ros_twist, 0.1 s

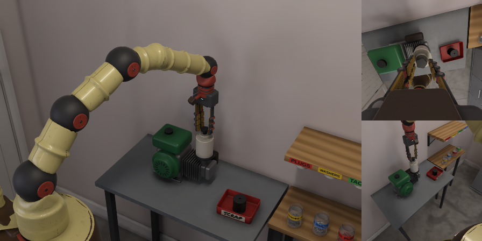R 782 -9 297, 0 0 -100, 8 -100 0, 41. Camera -454 -1113 1483, 58 58 -57, 70 -71 -1

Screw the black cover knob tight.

twist: {linear: {x: 0.002, y: 0.000, z: -0.005}, angular: {x: 0.01, y: 0.00, z: 2.09}}
gripper: {position: 0.041}
